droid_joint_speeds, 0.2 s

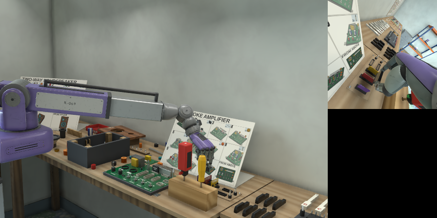R joints 37 83 196 -33 -62 63, 602 -518 108, 0 -1 -100, 1 -100 1, 11, tips 15 24 122, 16 70 123, 7 32 72, -8 28 65, -17 31 57. Torso joints 690. Base. Camera -592 -1382 646, 72 67 -21, 69 -73 3

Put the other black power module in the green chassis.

[-0.20, -0.02, -0.182, -0.07, -0.09, 0.20, 1.00, 0.000, 0.000, 0.000, 0.000, 0.000, 0.000, 0.000, 0.004, -0.007, 0.000, 0.003, -0.005, 0.000, 0.000, 0.000, 0.000, 0.000, 0.000, 0.00]
